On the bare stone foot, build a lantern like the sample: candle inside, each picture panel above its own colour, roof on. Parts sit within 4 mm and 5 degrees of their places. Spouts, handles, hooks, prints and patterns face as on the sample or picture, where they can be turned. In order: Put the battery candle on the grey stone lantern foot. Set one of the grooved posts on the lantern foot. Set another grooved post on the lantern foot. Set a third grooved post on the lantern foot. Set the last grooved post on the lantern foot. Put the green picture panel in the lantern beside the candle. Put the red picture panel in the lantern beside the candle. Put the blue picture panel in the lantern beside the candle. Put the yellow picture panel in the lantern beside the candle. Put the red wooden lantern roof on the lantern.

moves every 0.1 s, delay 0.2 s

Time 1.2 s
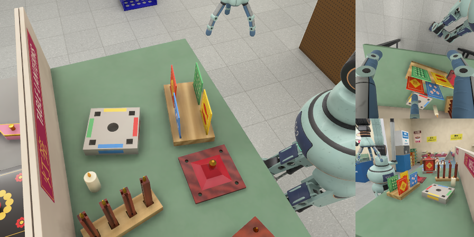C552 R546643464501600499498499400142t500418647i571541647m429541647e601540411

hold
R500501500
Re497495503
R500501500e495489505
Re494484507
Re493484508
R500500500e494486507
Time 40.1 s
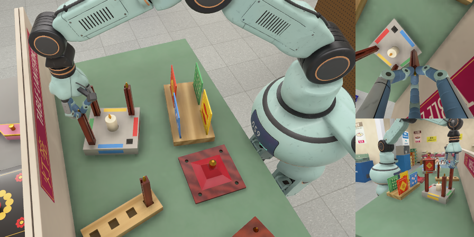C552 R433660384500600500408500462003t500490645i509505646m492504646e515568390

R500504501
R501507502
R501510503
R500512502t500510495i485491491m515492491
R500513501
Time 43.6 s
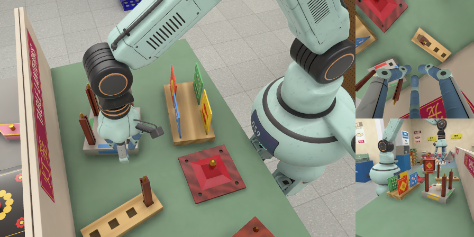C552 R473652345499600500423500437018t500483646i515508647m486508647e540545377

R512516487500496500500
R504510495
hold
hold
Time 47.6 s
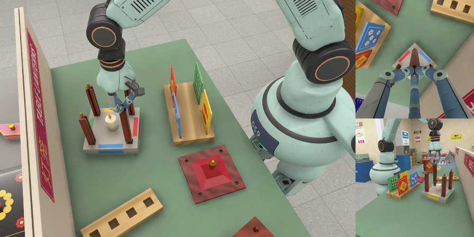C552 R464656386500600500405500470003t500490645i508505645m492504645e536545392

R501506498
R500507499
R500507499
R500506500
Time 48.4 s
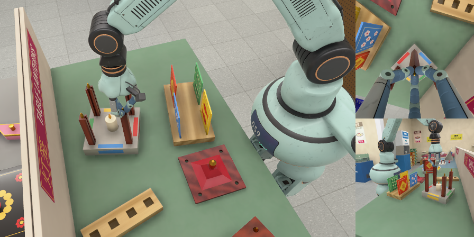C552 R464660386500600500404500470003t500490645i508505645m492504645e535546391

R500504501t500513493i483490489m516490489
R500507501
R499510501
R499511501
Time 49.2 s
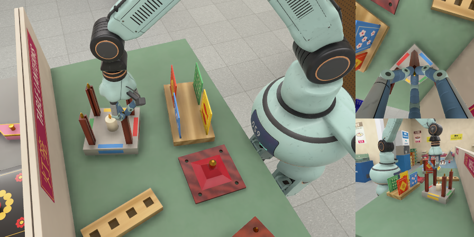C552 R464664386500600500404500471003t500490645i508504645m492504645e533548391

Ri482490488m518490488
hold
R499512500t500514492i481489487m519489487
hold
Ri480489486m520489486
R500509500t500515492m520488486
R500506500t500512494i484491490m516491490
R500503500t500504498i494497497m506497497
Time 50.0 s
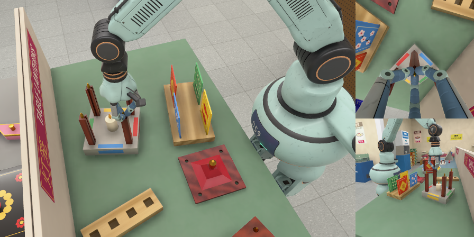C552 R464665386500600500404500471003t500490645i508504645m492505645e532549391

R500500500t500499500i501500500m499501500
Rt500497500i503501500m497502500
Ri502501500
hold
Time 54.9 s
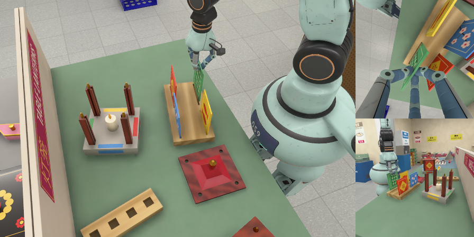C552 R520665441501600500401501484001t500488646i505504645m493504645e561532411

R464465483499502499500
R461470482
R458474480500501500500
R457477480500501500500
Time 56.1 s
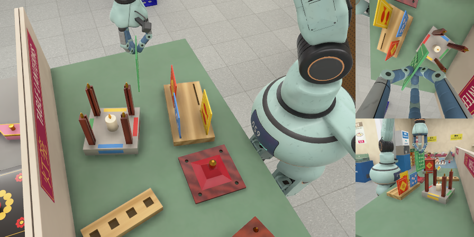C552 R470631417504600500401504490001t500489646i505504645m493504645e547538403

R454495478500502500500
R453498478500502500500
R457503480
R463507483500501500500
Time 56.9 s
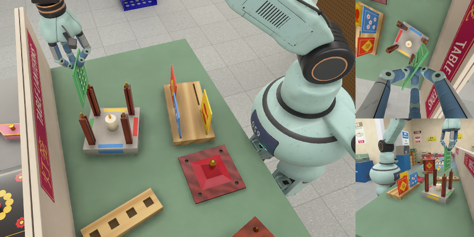C552 R434631401506600500400506495001t500489646i505504645m493504645e517565398

R500500500
hold
hold
R499500500501501499500
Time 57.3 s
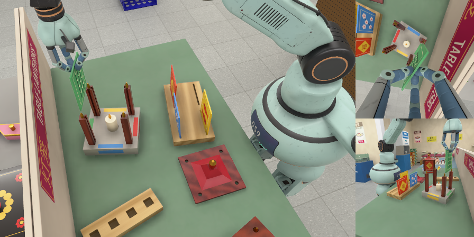C552 R432633400505600499400505495001t500489646i505504645m493504645e516566399

R498502499501502497500
R498507499
R499510500
R500511500
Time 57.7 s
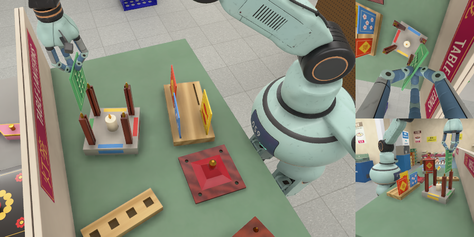C552 R432633400507600500400507497001t500489646i505504645m493504645e515568398

R500511500
R500510500
R500508500
R500504500
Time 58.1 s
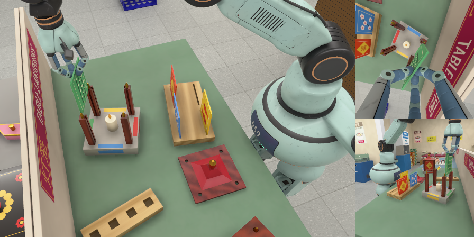C552 R432638400507600500400507497001t500489646i505504645m493504645e514569398

hold
R500500500
hold
R500501500
R500505500
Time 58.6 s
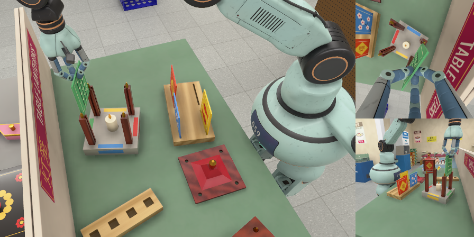C552 R432640400507600500400507497001t500489646i505504645m493504645e514569398

R500511500
R500520500
R500528500
R500533500
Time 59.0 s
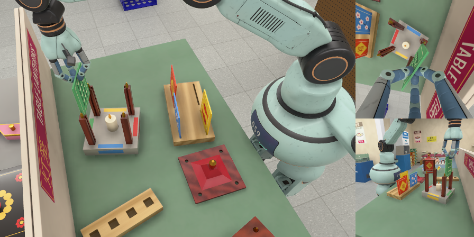C552 R432643400508600500400508497001t500489646i505504645m493504645e514570398

R500533500
R500532500
R500532500
R500526500
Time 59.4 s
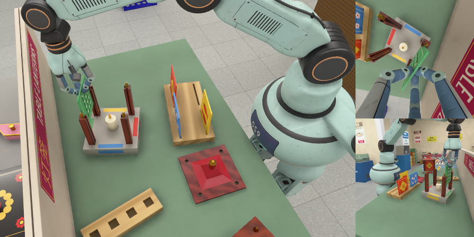C552 R432656400508600500400508497001t500489646i505504645m493504645e512573398

R500519500
R500513500
R500509500
R500504500
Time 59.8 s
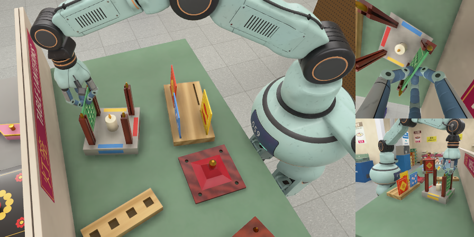C552 R432668400508600500400508497001t500489646i505504645m493504645e510577398

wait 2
R500502500t500504498i496497498m505497498
Rt500499500i499500500m501500500
Rt500498500i502501500m498501500
Rt500496500i504502500m496502500
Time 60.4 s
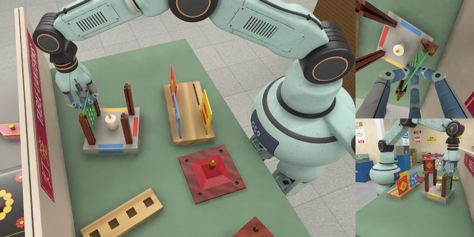C552 R432670400507600500400507497002t500488647i505504646m493505645e509578398

Rt500494500i508504500m494503500
Rt500494500i508504501m494503501
Rt500497500
Rm497502501
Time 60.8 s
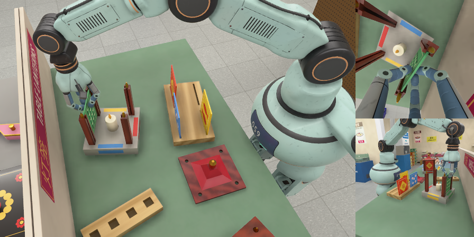C552 R432670400507600500400507497012t500483647i510507646m489507645e509578398

Rt500501500i502500500
hold
Ri501500500
hold
hold
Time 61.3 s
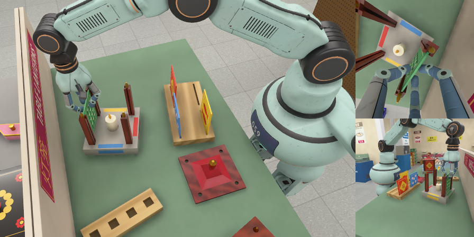C552 R432670400507600500400507497019t500482647i515509646m485509646e509578398

R500491500t500499500i501501500m498501500
R501481501
R506474504
R514474508500499500500
R527478516500498500500
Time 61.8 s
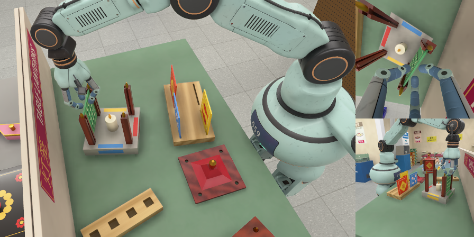C552 R432665400507600500400507497022t500481647i516509647m484510646e510576398

R540483523500498500500
R547489527500497500500
R548494528500497500500
R548498528500498500500
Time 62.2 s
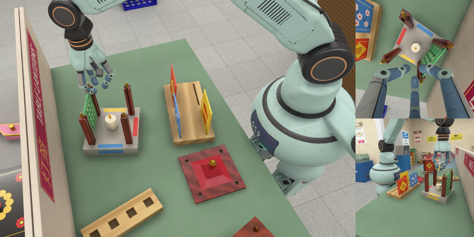C552 R446656408507600500400507494022t500481647i516510647m483510647e520561401

R548500528501498500500
R548503529501498500500
R548506529500498500500
R548509528500498500500
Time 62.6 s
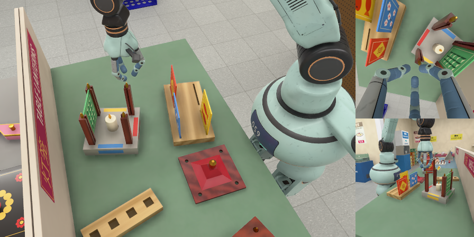C552 R467655420505600501401505491022t500481647i516510647m483510647e534547405

R546512527501498500500
R544518526501497500500
R539523523500497500500
R526524516
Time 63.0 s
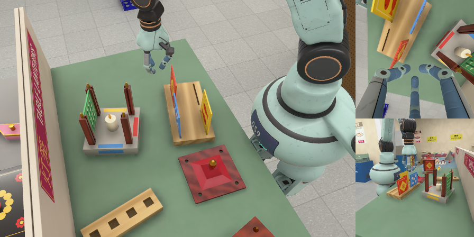C552 R488660432504600501401504487022t500481647i516510647m483510647e545539408

R512520508
R504512502
hold
hold
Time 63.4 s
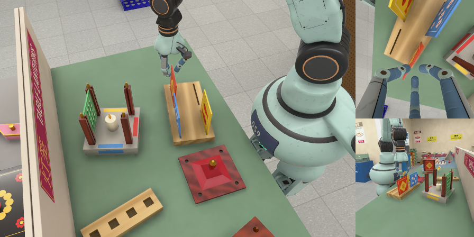C552 R497669438504600500401504485022t500481647i516510647m483510647e546540413

hold
R502504501500499501500
R504509501500499502500t500501500
R504514500499500503500t500504498i496497498m504497498
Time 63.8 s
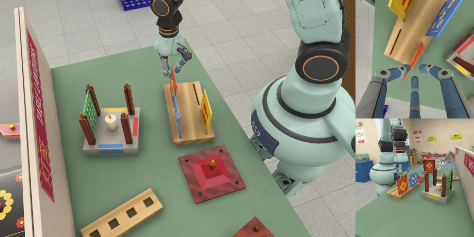C552 R497670438504600501401504485022t500481647i516510647m483510647e545540413

R502517500t500505500i496498500m504497500
R501516500t500505500i496498500
R500512500i497499501m503499501
R500506500t500504500i497498500m504498500
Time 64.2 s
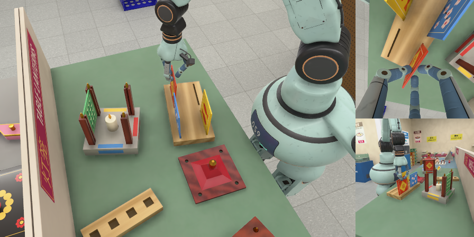C552 R499676438501600500401501485015t500485646i513508646m486508646e543541414

Rt500505500i496497500m504498500
Ri496497500m504497500
Rt500499500i500499500m504497500
Ri501500500m505497500
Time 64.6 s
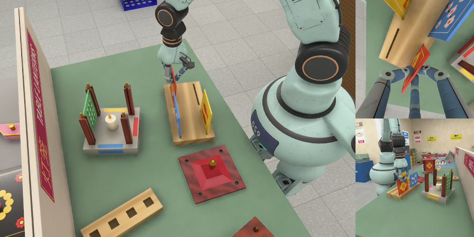C552 R499678438501600500401501485008t500489647i510506647m489507647e541543415

Rt500499499m506496499
R500499500t500502499i498499499m502498498
R500493500t500506498i493496497m505496496
R501485500t500510496i489494494m508495494
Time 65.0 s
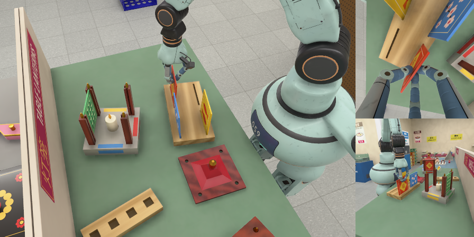C552 R499678438501600500401501485006t500487647i511506647m493504647e541543415

R501476500t500510495i489494493m510493493
R500468499i491494495
R496458495t500509496i491494495m509493494
R491452491500501499500
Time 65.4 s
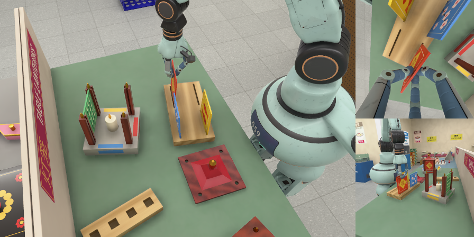C552 R499670438501600500401501485002t500489646i507505645m495504646e545540414

R485451484500502499500
R478454478500503499500
R473460472500503499500
R469466469500502499500
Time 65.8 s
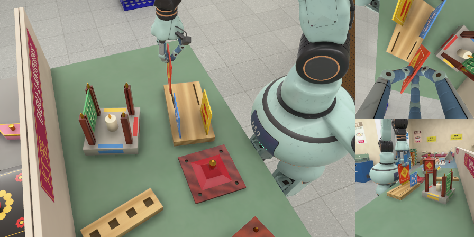C552 R494650432501600500401501487001t500489647i507505646m494504646e556534407

R466470466499502499500
R465474464499503499500
R464478463500503499500
R464481463500503499500
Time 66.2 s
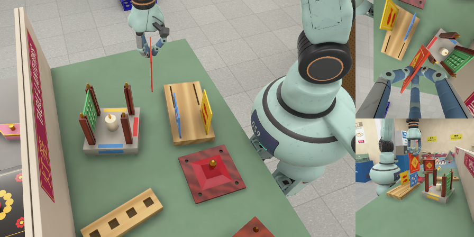C552 R480636419503600500400503491001t500489647i507505646m494504646e555533403

R468489468499503499500
R473497474499503500500
R483506484t500509495m509494495
R493510492500501500500
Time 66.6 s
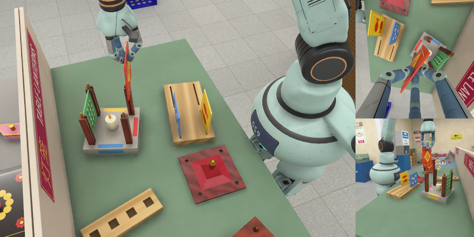C552 R466629404505600500400505495001t500489647i507505646m494504646e546538399

R498507498
hold
hold
hold
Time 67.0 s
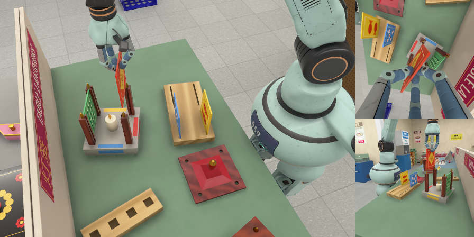C552 R462632401505600500400505497001t500489646i507505646m495504646e541541397

R500503500499499500500
R500507500498499500500
R499510500498499500500
R499511501
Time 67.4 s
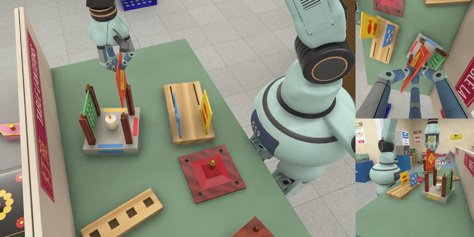C552 R462633401505600499400505496001t500489646i507505646m495504646e541541398

R500512500
R500512500
R500511500
R500509500
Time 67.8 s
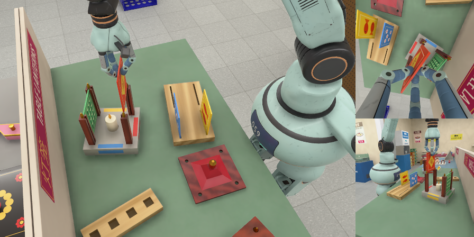C552 R462638401505600498400505495001t500489646i507505646m495504646e540542398

R500505500
hold
hold
hold
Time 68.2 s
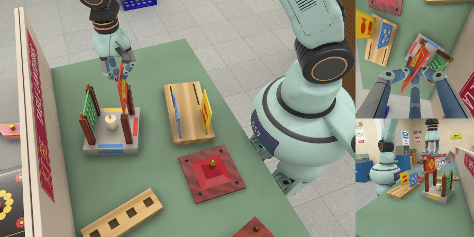C552 R462641401505600498400505495001t500489646i507505646m495504646e538543398

R500505500
R500511500m508495495
R500520500
R500528500
R500533500
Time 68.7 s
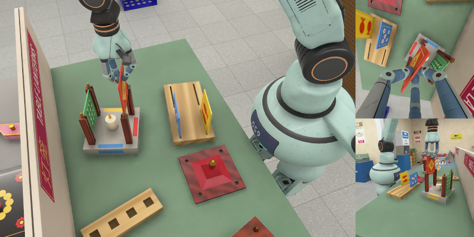C552 R462644401505600498400505495001t500489646i507505646m495505646e538544398

R500534500
R500534500
R499531500500500500500
R500526500
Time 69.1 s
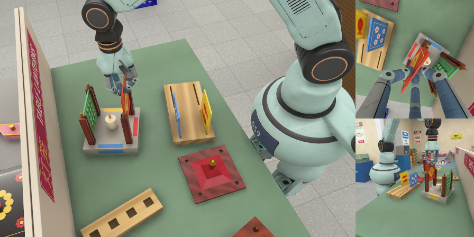C552 R462657401506600498400505495001t500489646i507505646m495505646e532548398

R500520500
R500513500
R500509500
R500504500
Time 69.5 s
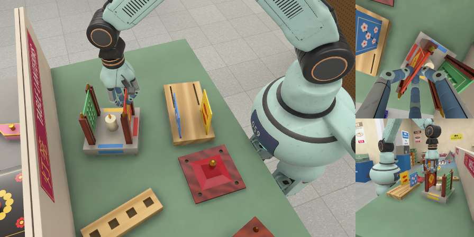C552 R462669401506600498400506495001t500489646i507505646m495505646e527552398

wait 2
Rt500505498i496497497m504498498
Rt500500501i499500500m501500500
Rt500498500i502501500m498501500
Rt500496500i504502500m496502500
Rt500493499i506503500m492504500
Rt500493499i506503500m491504500
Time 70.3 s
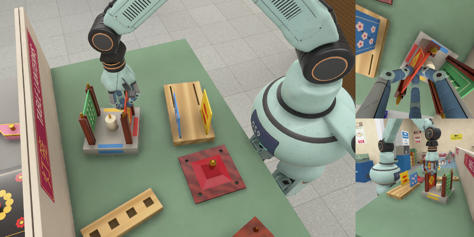C552 R462671401505600498400505495004t500488647i508506646m494505647e526553398

Rt500497500i505502501
Rm496501500
hold
Ri501500500
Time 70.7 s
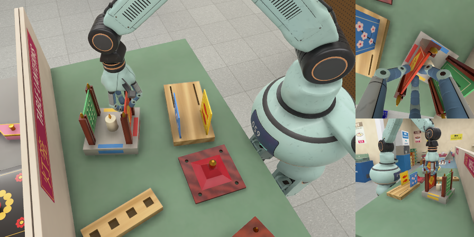C552 R462671401506600498400505495018t500481646i513509646m486509646e526554398

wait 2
R500493500t500499500i502501500m499500500
R501485500
R504478500
R509474501500499500500
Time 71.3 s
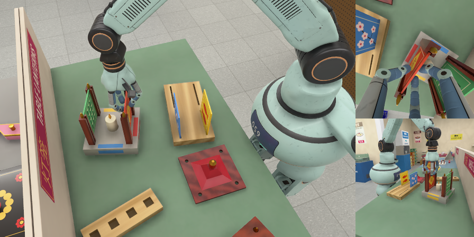C552 R462670401506600498400506495020t500482647i515509646m484509646e527553398

R522479502501498500500
R535486503501497500500
R544493503501497500500
R548499504500497500500
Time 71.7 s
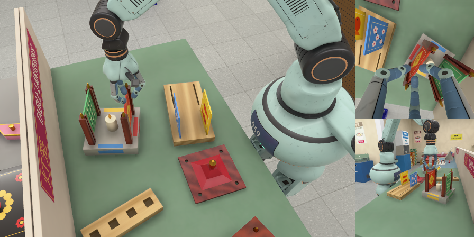C552 R467661402505600499400505494022t500481647i517510647m484509646e534546398

R549504504500497500500
R548509504501497500500
R542515503501497500500
R535520502501497500500
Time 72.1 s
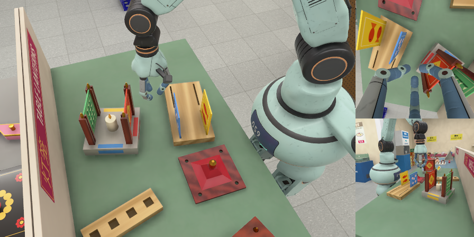C552 R487659403504600499401504489022t500481647i517510647m484509646e548537398

R521520502
R509517501500499499500
R502510500
hold
